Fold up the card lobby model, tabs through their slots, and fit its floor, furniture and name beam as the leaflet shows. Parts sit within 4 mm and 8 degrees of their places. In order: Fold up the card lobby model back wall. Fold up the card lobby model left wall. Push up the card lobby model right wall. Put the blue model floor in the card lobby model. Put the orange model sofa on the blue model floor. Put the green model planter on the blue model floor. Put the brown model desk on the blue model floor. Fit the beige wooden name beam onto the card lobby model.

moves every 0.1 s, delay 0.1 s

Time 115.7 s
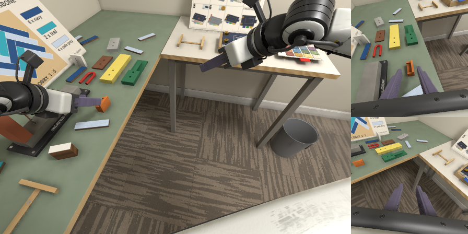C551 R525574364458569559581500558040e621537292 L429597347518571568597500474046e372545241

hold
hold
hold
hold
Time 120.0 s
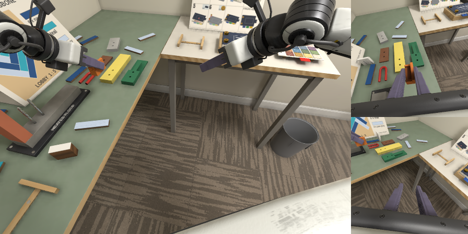C551 R525574364458569559581500558040e621537292 L433577374519571568596500473025e384538262

L500450501
L500452500
L500462500
L500475500
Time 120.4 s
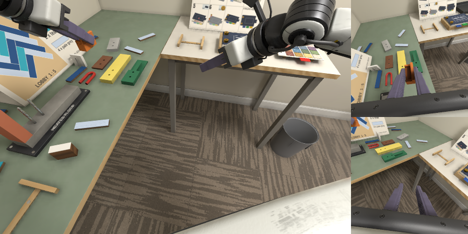C551 R525574364458569559581500558040e621537292 L433556374519571568596500473025e385529264

L500488501
L500496500
hold
hold
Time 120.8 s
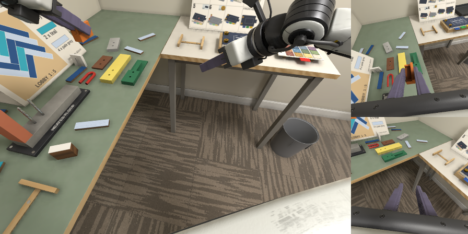C551 R525574364458569559581500558040e621537292 L433551374519571568596500473025e387526264

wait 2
B499500502
B497500508
B494500516
B492500525
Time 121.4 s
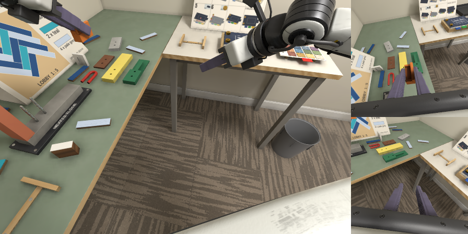C551 R525574364458569559581500558040e621537291 L433551374519571568596500473025e387526265

R499500500 L499499500 B489500533
R499500500 B486499541
L499499499 B484499548
R500499499 B482499554
